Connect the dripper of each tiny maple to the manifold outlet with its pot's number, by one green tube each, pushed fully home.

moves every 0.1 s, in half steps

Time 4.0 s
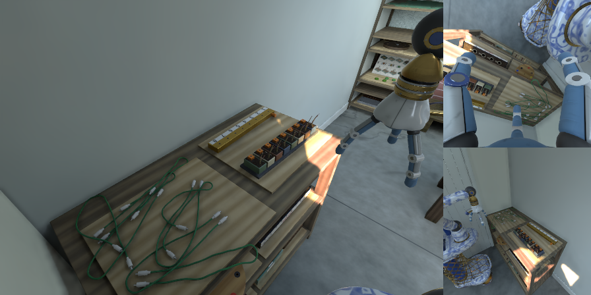C539 R587585352500600501428500430142t500418647i571541647m429541647e640545294

hold
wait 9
B503500500
B511500501
B521501503
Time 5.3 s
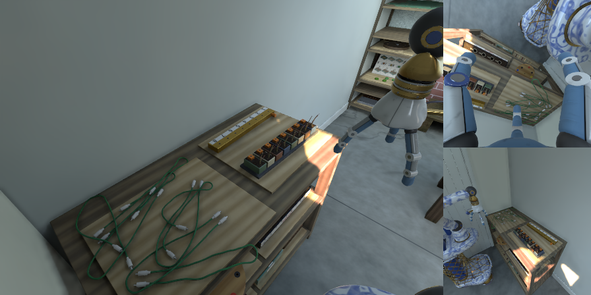C539 R585585354500600501428500430142t500418647i571541647m429541647e639545296

B531502504
B537502504
B542502505
B543502505
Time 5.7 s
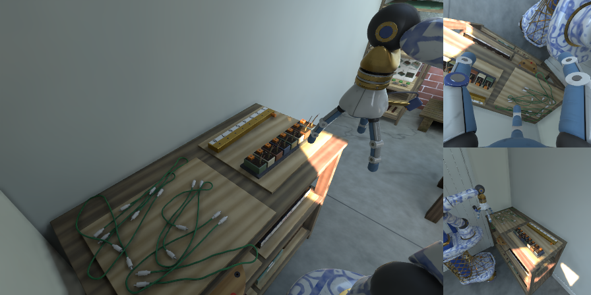C539 R574585364500600501429500429142t500418647i571541647m429541647e627545306

B541502505
B536502504
B529501504
B520501502
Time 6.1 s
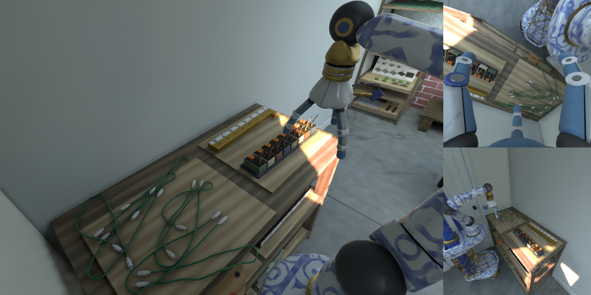C539 R560585375500600501430500428142t500418647i571541647m429541647e615545317

hold
hold
hold
hold
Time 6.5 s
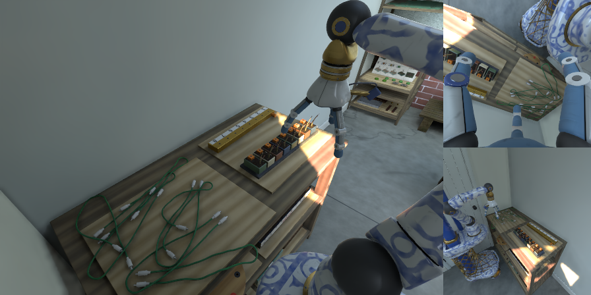C539 R559585375500600501430500428142t500418647i571541647m429541647e614545319

hold
hold
R480508496500506500500t500502500i498499500m502499500
R455518494500512502500t500508500i493496500m507496500
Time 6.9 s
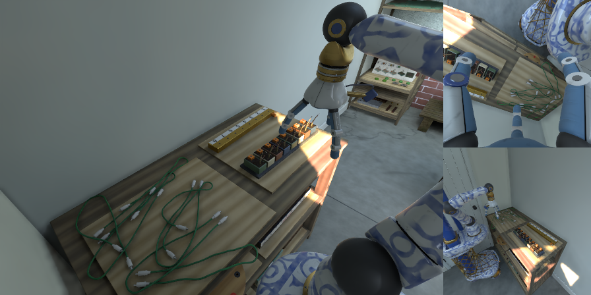C539 R558586375500600500429500429142t500419647i570541647m430541647e613544319

R429528488500520502500t500512500i490494500m510494500
R410536484500526502500t500511500i491495500m509495500
R394542483500532504500t500508500i491495500m509495500
R388544483500532504500t500506500i491495500m509495500
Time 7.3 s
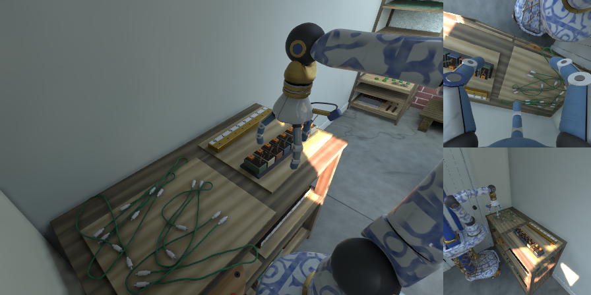C539 R537594372499600501416499446116t500433647i557533647m443533647e602537319

R386546482500534504500t500505500i491495500m509495500e418464503
R386546480501534506500t500505500i491495500m509495500
R386546480501532506500t500507500i491495500m509495500
R388544481501532506500t500508500i491494500m509494500
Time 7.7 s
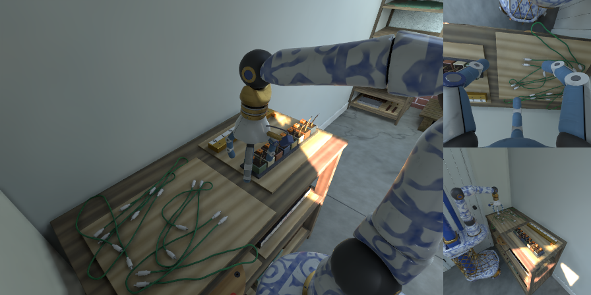C539 R513604367497600501406497467094t500441647i546527647m454527647e582530318

R394542483501530506500t500508500i490494500m510494500
R406536486501528506500t500508500i490494500m510494500
R406536486501528506500t500508500i490494500m510494500e329506406
R397544487502528506500t500508500i489494500m511494500e344528433
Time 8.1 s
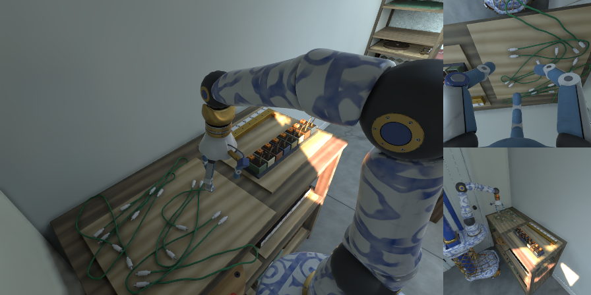C539 R495611364495600502401495485072t500450647i536521647m464520647e548527303

R395560489501530506500t500510500i489494500m511494500e366540463
R395566487499530506500t500512499i489494499m511494499
R396568483499530506500t500513499i495497499m505497499
R396574485499528506500t500513500i495497500m505497500
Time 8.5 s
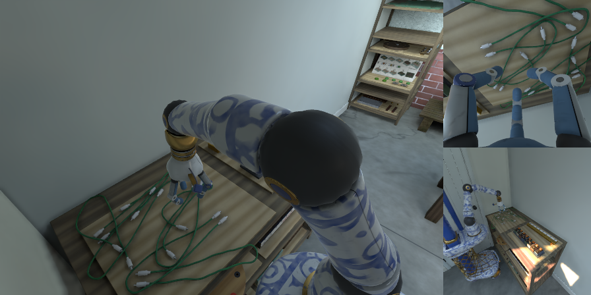C539 R470627361493600502401493509043t500466646i524514646m476514646e522537297

R404574486499526506500t500512500i497498500m503498500
R413568487501524506500t500508497i487493495m513493495
R429556488500520504500t500501500i499499500m501499500e441548493
R449538490498514504500t500505499i494497498m506497498e459536493
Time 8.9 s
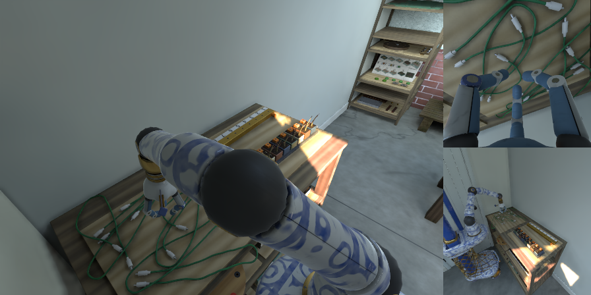C539 R453641358492600503404491525027t500474646i517510645m483510645e506548296

R469522495498508504500t500518493i482489489m518489489
Rt500501501i504502501m496502501
Ri509505504m491505504
hold
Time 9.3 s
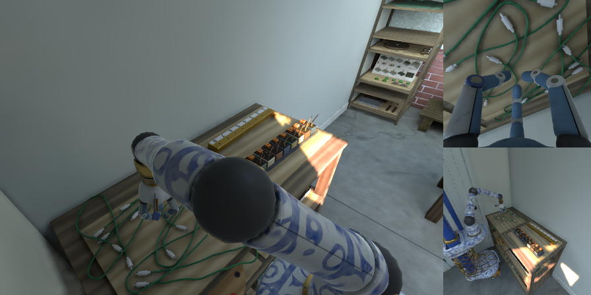C539 R451643358490599502404490528025t500478646i518510645m482510645e503551296

hold
Rt500483501i496498501m504498501
Rt500484500
R500500500
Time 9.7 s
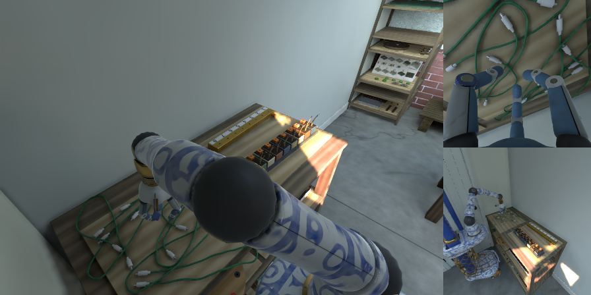C539 R451643358490599502404490527034t500463647i516509647m483509647e504551296

hold
hold
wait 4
R515514507
R527530514
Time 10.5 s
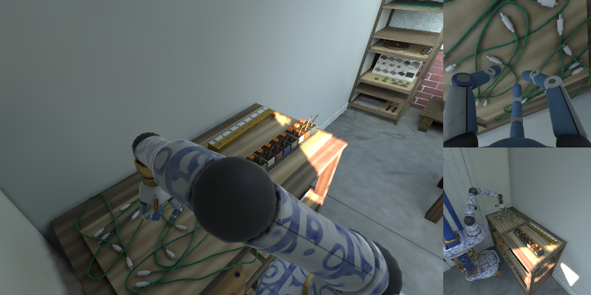C539 R452644358490599503404490527033t500461647i515509647m485509647e504551296

R538548517
R538558517502500500500
R527550514
R515534507
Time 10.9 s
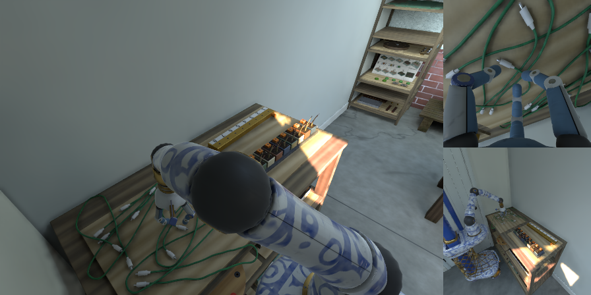C539 R459655362490599503404489527033t500461647i515509647m485509647e503552299

R506516501
hold
R500500500
hold
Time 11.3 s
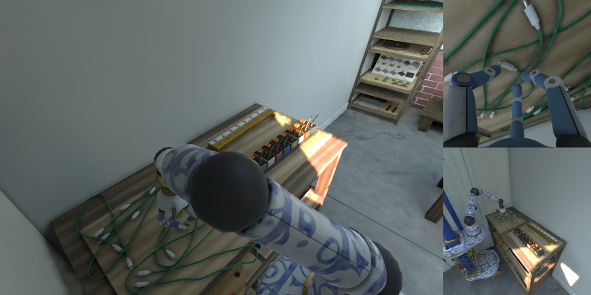C539 R460657362490599503404489527033t500461647i515509647m485509647e502552300

Rt500493500
hold
Rt500494500
hold
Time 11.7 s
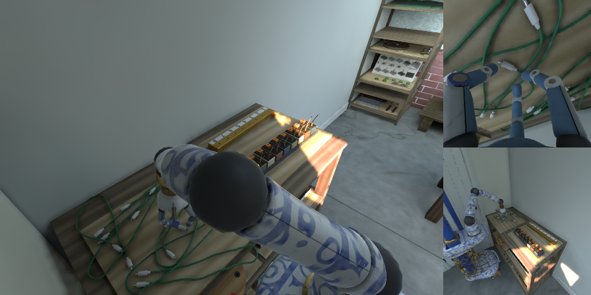C539 R459657362490599503404489527038t500454647i515509647m485509647e502552300

hold
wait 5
R494510499
R486520499498502500500
R488520499
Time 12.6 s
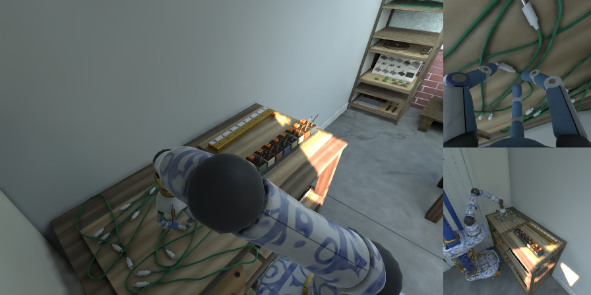C539 R458659362490599503405490528038t500453647i515509647m485509647e501554300

R496514500e490512497
R502510500
R502508500
R504508500
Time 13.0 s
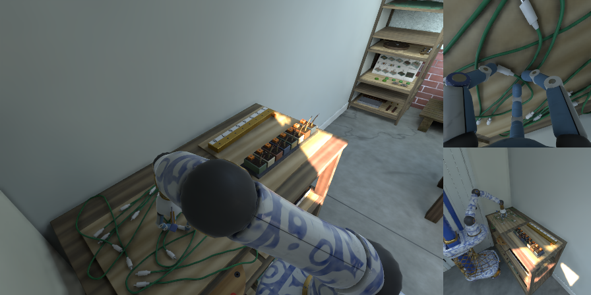C539 R458662362490599503405490528038t500453647i515509647m485509647e499556300

R504508498
R502508498
R500506500
Rt500502501
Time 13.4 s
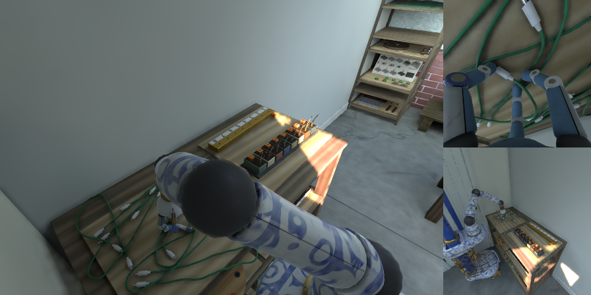C539 R458663361490599502405490528039t500452647i515509647m485509647e499556300

Rt500503501
Rt500505501
Rt500505500
Rt500505499
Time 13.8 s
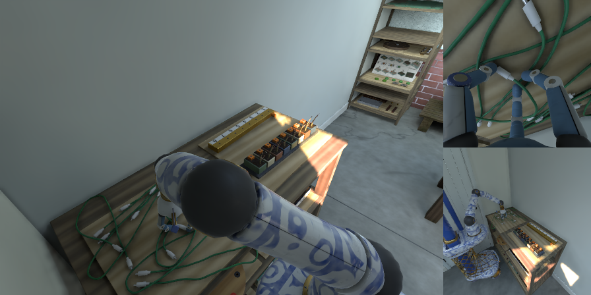C539 R459663361491600502405490528038t500453647i515509647m485509647e499556300

Rt500505498
Rt500504498
Rt500499499
Rt500495500
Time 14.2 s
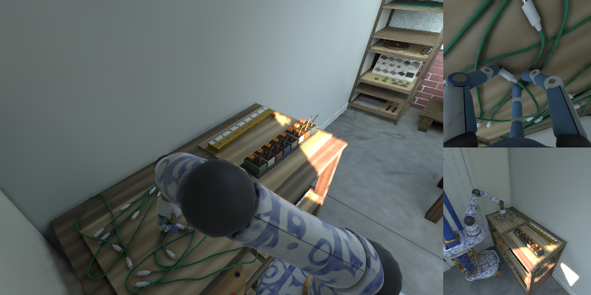C539 R458663361490599502405490528035t500457645i515509647m485509647e499556301

Rt500492501
hold
Rt500499501
Rt500502501
